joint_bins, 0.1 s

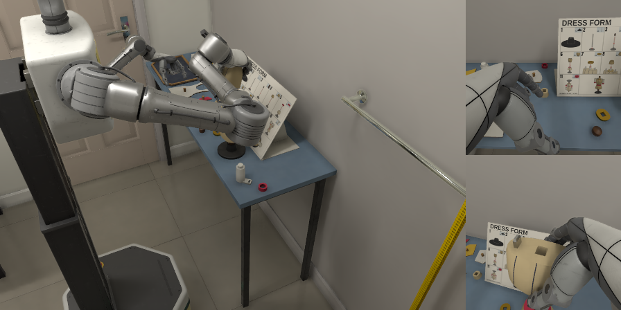R joints 65 32 -69 119 30 -74 112, 599 104 1192, 2 53 -85, 100 -2 0, 74, tips 11 4 134, 25 94 135, 6 95 135, -11 92 131. L joints -8 25 24 119 50 -76 23, 483 460 1004, 15 -51 -84, -95 -31 2, 53, tips 11 -3 134, 17 -98 135, 7 -47 80, -11 -43 71. Torso joints 911. Base. Camera 45 -1137 1916, 31 70 -64, 91 -42 -1

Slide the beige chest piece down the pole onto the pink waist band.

126 127 127 127 126 130 127 144 128 128 128 128 128 128 128 128 128 128 128 128 128 128 128 128 128 128 128 131 128 128 128 128 128 128 128 128 128 128 128 128 128 128 128 128
